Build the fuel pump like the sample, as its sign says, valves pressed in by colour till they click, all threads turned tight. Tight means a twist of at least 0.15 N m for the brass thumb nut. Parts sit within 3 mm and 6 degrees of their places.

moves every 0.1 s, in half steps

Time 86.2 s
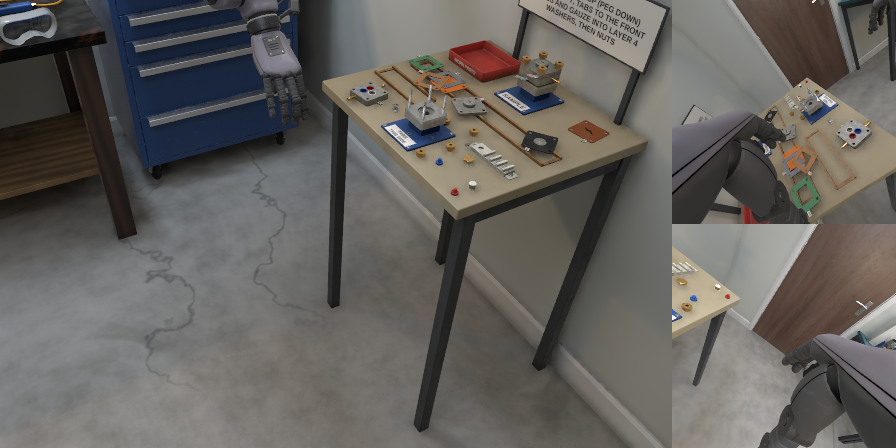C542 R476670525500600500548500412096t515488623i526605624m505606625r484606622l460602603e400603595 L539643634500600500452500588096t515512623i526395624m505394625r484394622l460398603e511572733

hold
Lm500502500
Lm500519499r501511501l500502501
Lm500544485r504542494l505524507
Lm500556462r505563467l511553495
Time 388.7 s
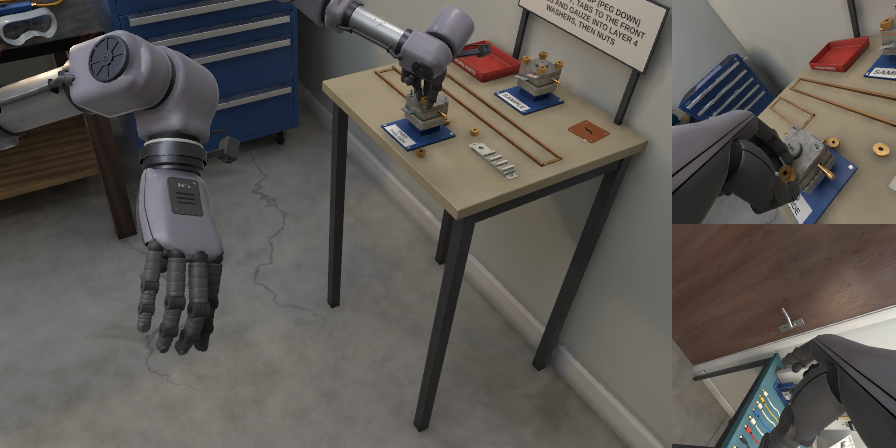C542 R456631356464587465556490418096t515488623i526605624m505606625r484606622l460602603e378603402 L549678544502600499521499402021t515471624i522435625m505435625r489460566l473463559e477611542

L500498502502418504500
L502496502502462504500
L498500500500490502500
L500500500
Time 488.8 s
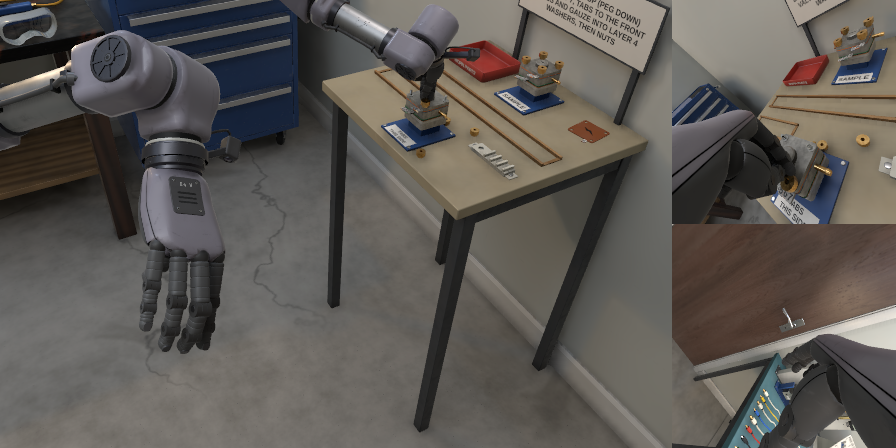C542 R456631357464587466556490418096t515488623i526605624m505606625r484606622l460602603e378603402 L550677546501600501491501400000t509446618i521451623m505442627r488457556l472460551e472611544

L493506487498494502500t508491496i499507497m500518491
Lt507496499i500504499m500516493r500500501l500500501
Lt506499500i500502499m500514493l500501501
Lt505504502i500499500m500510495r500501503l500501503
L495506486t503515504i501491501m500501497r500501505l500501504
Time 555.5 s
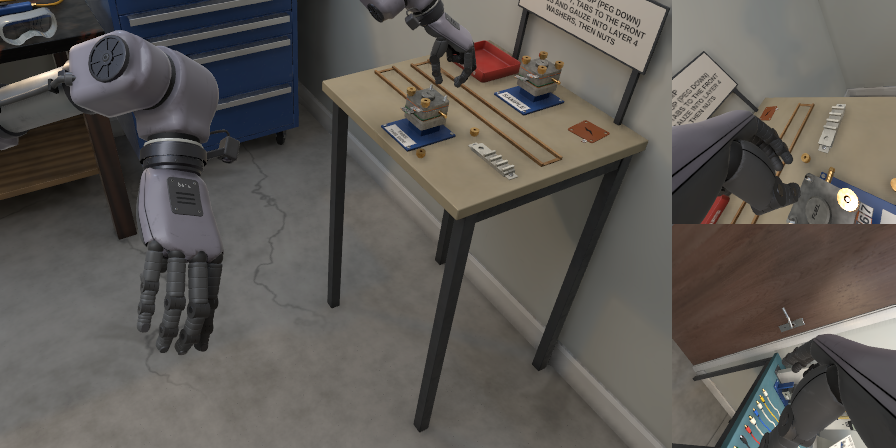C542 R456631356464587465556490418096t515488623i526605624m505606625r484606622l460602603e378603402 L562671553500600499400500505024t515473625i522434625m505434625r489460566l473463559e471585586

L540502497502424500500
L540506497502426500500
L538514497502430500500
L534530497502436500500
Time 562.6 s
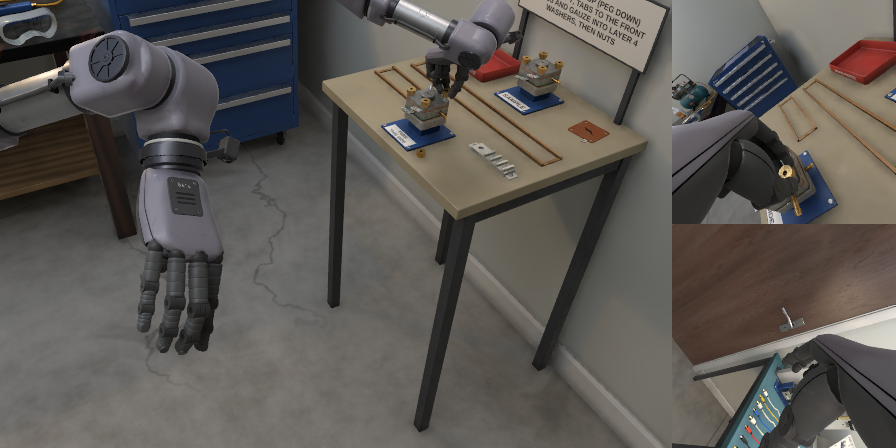C542 R456631356464587466556490418096t515488623i526605624m505606625r484606622l460602603e378603402 L561676551501600501548501412012t515466624i522440625m505439625r488457556l472460550e495607541

L500504498
hold
L502502500
hold
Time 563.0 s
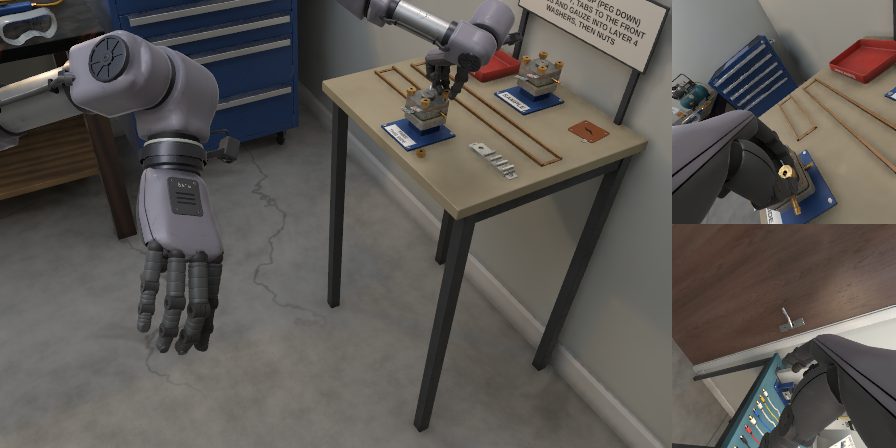C542 R456631356464587466556490418096t515488623i526605624m505606625r484606622l460602603e378603402 L561677550501600502548501412012t515466624i522440625m505439625r488457556l472460550e495608540

hold
hold
L500502500t500485495i499508497
L500504500
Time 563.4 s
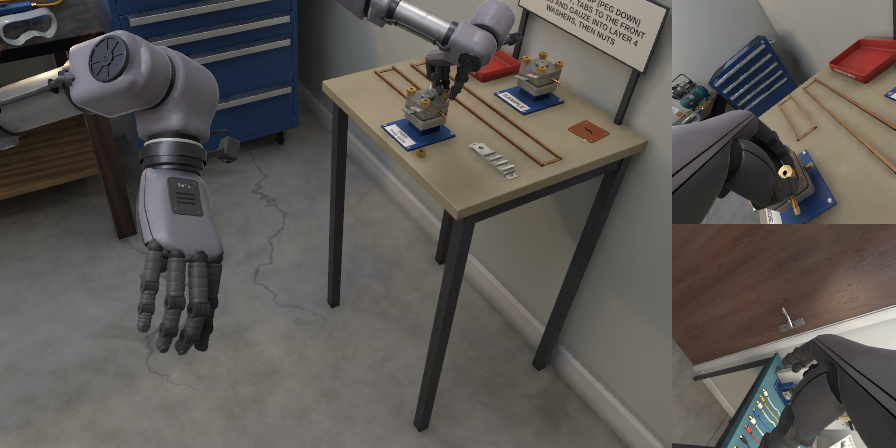C542 R456631356464587466556490418096t515488623i526605624m505606625r484606622l460602603e378603402 L561677550501600502548501412012t515466624i522440625m505439625r488457556l472460550e495608540

L500506500
L500504500500502500500
L500502500498514500500
L500502500496534502500
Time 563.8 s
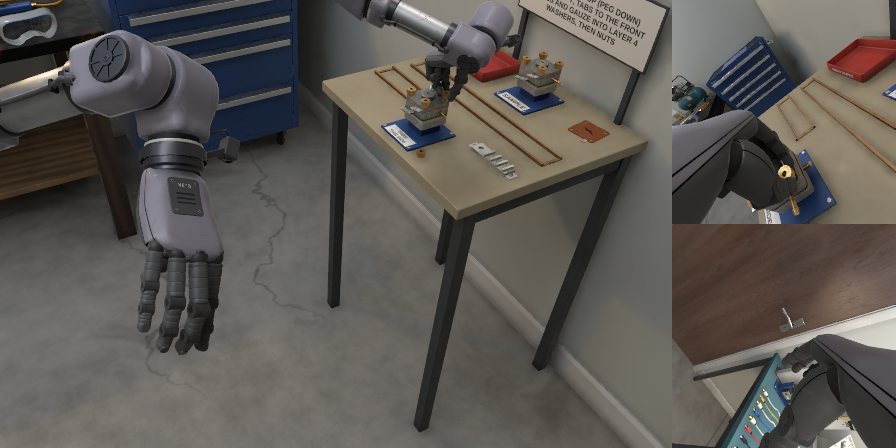C542 R456631356464587466556490418096t515488623i526605624m505606625r484606622l460602603e378603402 L561677551501600501544501410011t514466624i522440625m505439625r488457556l472460550e494608540

L500502500498568502500
L500502498500598500500
L498502498500616500500t503485495i500506498
L498502500500616500500
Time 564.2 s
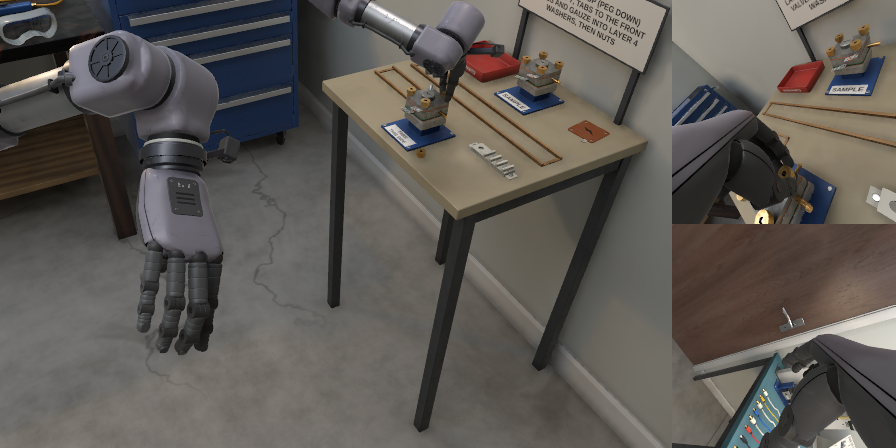C542 R456631356464587466556490418096t515488623i526605624m505606625r484606622l460602603e378603402 L561678550499600500483500401011t514466624i522441625m505439625r488457556l472460550e480609547

L498500500500618498500
L498500502500620498500
L498502502498618498500
L498502502498618500500
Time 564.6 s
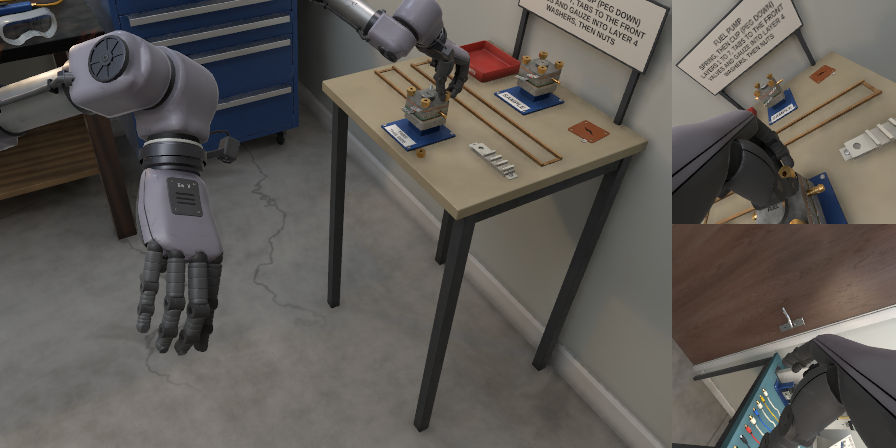C542 R456631356464587466556490418096t515488623i526605624m505606625r484606622l460602603e378603401 L561678550500600500415500448011t516467624i522441624m505440625r488457556l472460550e467602564

L498500502498612500500
L498500502498604500500
L498500502498592498500
L500500502498582498500
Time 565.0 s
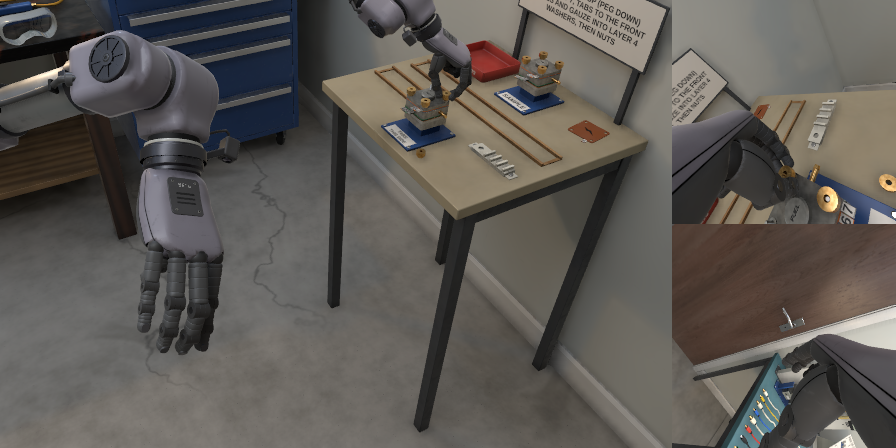C542 R456631356464587466556490418096t515488623i526605624m505606625r484606622l460602603e378603401 L560678550500600500402500521011t516466624i522441625m505440625r488457556l472460550e469591580

L500502502498570500500
L500502504500566500500
L500502504500566500500t500484495m500507497
L500502504500566502500
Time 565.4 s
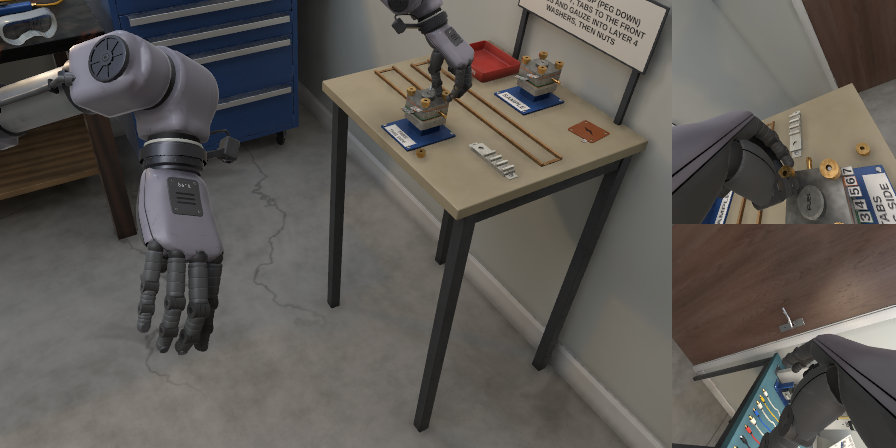C542 R456631356464587466556490418096t515488623i526605624m505606625r484606622l460602603e378603402 L560678550501600501424500565011t516466624i522440625m505440624r488457556l472460550e479583587

L500500502500568502500
L502500502500578502500
L502500502498590502500
L502500502498600502500
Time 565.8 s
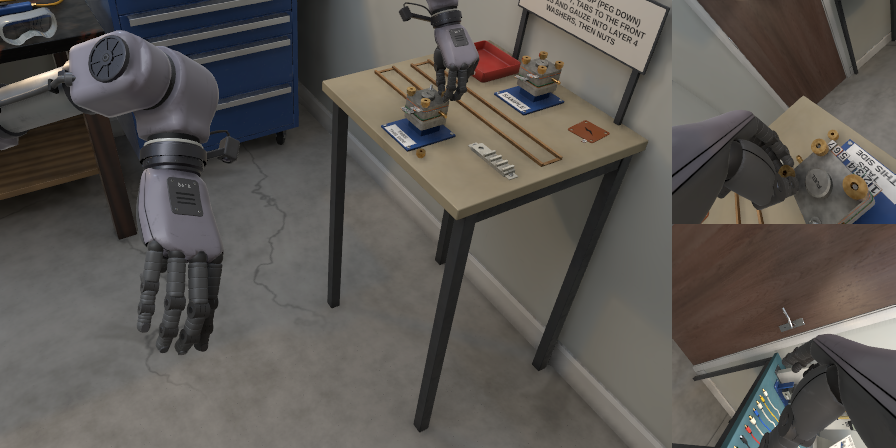C542 R456631356464587465556490418096t515488623i526605624m505606625r484606622l460602603e378603402 L560678551500600501470499595011t516466624i522440625m505440625r488457556l472460550e491581585

L502500502498610502500
L502500502500614502500t499485495
L502500500500616502500
L502500500500618502500
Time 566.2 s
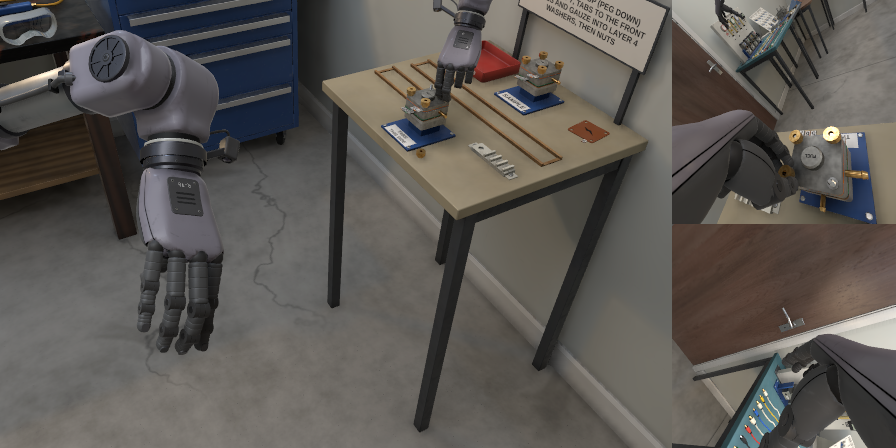C542 R456631356464587465556490418096t515488623i526605624m505606625r484606622l460602603e378604402 L560678551501600500540499592011t515466624i522440625m505439625r488457556l472460550e505590569

L504500500502616502500
L502500498502616502500
L502500498502616502500
L502500496502596504500
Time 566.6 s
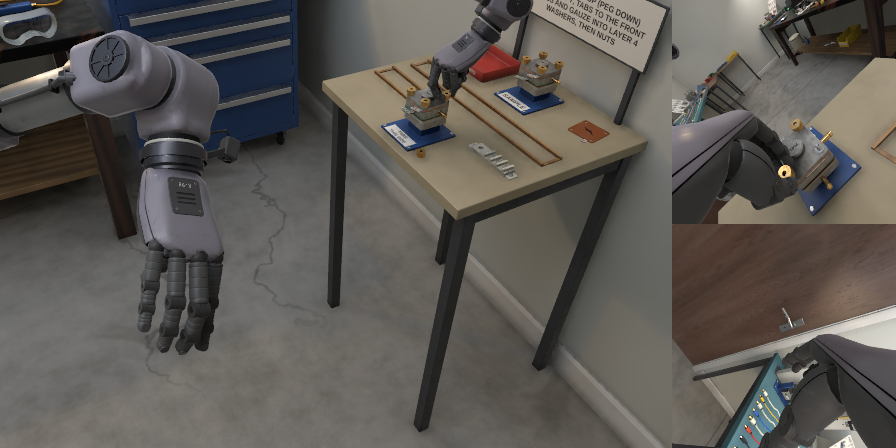C542 R456631356464587465556490418096t515488623i526605624m505606625r484606622l460602603e378604402 L561678551501600499598499522011t515466624i522440625m505439625r488457556l472460550e513596549

L500500496504554502500
L500500498502518502500
hold
hold
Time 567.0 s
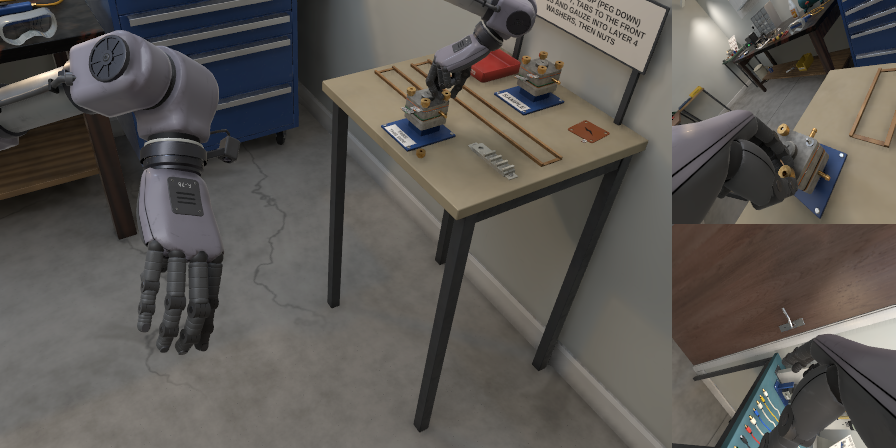C542 R456631356464587466556490418096t515488623i526605624m505606625r484606622l460602603e378603402 L561678551500600500600500498011t515466624i522440625m505439625r488457556l472460550e513598544

hold
L498500498500498500500t500492497i500504499m500505498
L498498498500494500500t500499500i500501500m500501500
L500498498500488500500t500501500i500499500m500499500
